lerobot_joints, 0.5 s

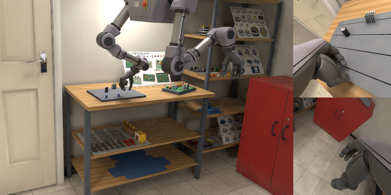R joints -15 3 140 0 -100 0, 313 -288 283, -21 -5 -98, 98 0 -21, 60, tips 15 9 125, 24 84 126, 5 84 125, -14 85 122, -36 84 110. L joints -43 3 109 -16 -93 147, 39 361 71, 5 -5 -100, 79 -61 7, 20, tips 15 -29 124, 22 -64 125, 5 -65 125, -11 -40 66, -27 -38 59. Torso joints 659. Base. Camera -836 -1377 564, 49 83 -27, 87 -50 6
{"right_j1.pos": -14.9, "right_j2.pos": 3.0, "right_j3.pos": 139.9, "right_j4.pos": -0.2, "right_j5.pos": -100.0, "right_j6.pos": 0.1, "right_grip.pos": 63, "right_thumb_x.pos": 15.3, "right_thumb_y.pos": 9.2, "right_thumb_z.pos": 124.6, "right_index_x.pos": 23.9, "right_index_y.pos": 84.2, "right_index_z.pos": 125.7, "right_middle_x.pos": 5.0, "right_middle_y.pos": 84.2, "right_middle_z.pos": 125.3, "right_ring_x.pos": -14.2, "right_ring_y.pos": 84.8, "right_ring_z.pos": 121.7, "right_little_x.pos": -35.9, "right_little_y.pos": 84.4, "right_little_z.pos": 109.5, "left_j1.pos": -43.4, "left_j2.pos": 2.7, "left_j3.pos": 108.9, "left_j4.pos": -16.5, "left_j5.pos": -93.1, "left_j6.pos": 146.7, "left_grip.pos": 21, "left_thumb_x.pos": 15.1, "left_thumb_y.pos": -29.4, "left_thumb_z.pos": 124.4, "left_index_x.pos": 22.0, "left_index_y.pos": -64.2, "left_index_z.pos": 124.8, "left_middle_x.pos": 5.0, "left_middle_y.pos": -64.5, "left_middle_z.pos": 125.3, "left_ring_x.pos": -11.3, "left_ring_y.pos": -39.8, "left_ring_z.pos": 65.8, "left_little_x.pos": -27.1, "left_little_y.pos": -37.7, "left_little_z.pos": 59.0, "t1.pos": 658.5, "forward.pos": 0.0, "left.pos": 0.0, "turn_left.pos": 0.0}

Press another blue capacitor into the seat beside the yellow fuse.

{"right_j1.pos": -14.9, "right_j2.pos": 2.7, "right_j3.pos": 139.9, "right_j4.pos": -0.4, "right_j5.pos": -100.0, "right_j6.pos": -0.2, "right_grip.pos": 63, "right_thumb_x.pos": 15.4, "right_thumb_y.pos": 8.8, "right_thumb_z.pos": 124.5, "right_index_x.pos": 24.0, "right_index_y.pos": 84.4, "right_index_z.pos": 125.7, "right_middle_x.pos": 5.0, "right_middle_y.pos": 83.7, "right_middle_z.pos": 125.3, "right_ring_x.pos": -14.6, "right_ring_y.pos": 85.5, "right_ring_z.pos": 121.7, "right_little_x.pos": -35.8, "right_little_y.pos": 84.3, "right_little_z.pos": 109.7, "left_j1.pos": -49.4, "left_j2.pos": 2.6, "left_j3.pos": 111.0, "left_j4.pos": -14.0, "left_j5.pos": -95.1, "left_j6.pos": 156.5, "left_grip.pos": 21, "left_thumb_x.pos": 15.2, "left_thumb_y.pos": -29.2, "left_thumb_z.pos": 124.4, "left_index_x.pos": 21.6, "left_index_y.pos": -63.7, "left_index_z.pos": 124.7, "left_middle_x.pos": 5.0, "left_middle_y.pos": -64.7, "left_middle_z.pos": 125.3, "left_ring_x.pos": -11.5, "left_ring_y.pos": -39.7, "left_ring_z.pos": 65.7, "left_little_x.pos": -27.5, "left_little_y.pos": -38.1, "left_little_z.pos": 58.4, "t1.pos": 658.5, "forward.pos": 0.0, "left.pos": 0.1, "turn_left.pos": 0.0}
